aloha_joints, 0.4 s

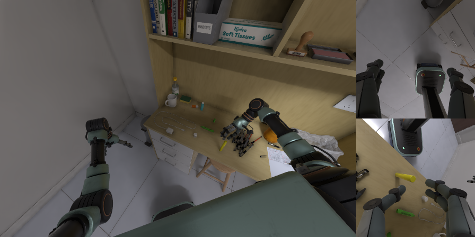R joints 5 52 84 86 -100 -90, 408 -406 903, -11 57 -82, 5 82 56, 40, tips 0 -29 146, 12 28 147, -12 28 146. L joints 24 0 81 0 -105 90, 544 237 843, 0 0 -100, 0 -100 0, 126, tips 0 75 145, 12 -74 147, -12 -74 147. Torso joints 754. Camera 128 -23 1512, 62 -18 -76, -28 -96 0
[0.426, -0.001, 1.412, -0.002, -1.837, 1.570, 1.00, 0.000, 0.075, 0.145, 0.012, -0.074, 0.147, -0.012, -0.074, 0.147, 0.084, 0.902, 1.470, 1.495, -1.737, -1.574, 0.32, 0.000, -0.029, 0.146, 0.012, 0.028, 0.147, -0.012, 0.028, 0.146, 0.754]

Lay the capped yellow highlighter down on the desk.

[0.426, -0.001, 1.411, -0.002, -1.837, 1.570, 1.00, 0.000, 0.075, 0.145, 0.012, -0.074, 0.147, -0.012, -0.074, 0.147, 0.034, 0.945, 1.124, 1.892, -1.748, -1.252, 0.32, 0.000, -0.029, 0.146, 0.012, 0.028, 0.147, -0.012, 0.028, 0.146, 0.754]
